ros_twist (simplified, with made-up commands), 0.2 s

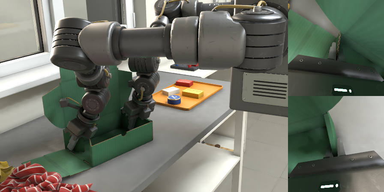R 528 -53 23, 39 -16 -91, -37 -93 1, 9. L 645 151 22, 53 2 -85, -1 -100 -3, 4. Base. Camera -42 932 547, 44 -83 -34, -89 -45 -4

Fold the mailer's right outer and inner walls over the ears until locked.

right_twist: {linear: {x: 0.041, y: -0.060, z: 0.000}, angular: {x: 0.00, y: -0.01, z: 0.22}}
right_gripper: {position: 0.000}
left_twist: {linear: {x: -0.003, y: -0.030, z: 0.000}, angular: {x: -0.01, y: 0.00, z: -0.01}}
left_gripper: {position: 0.000}
cmd_vel: {linear: {x: 0.000, y: 0.000}, angular: {z: 0.00}}
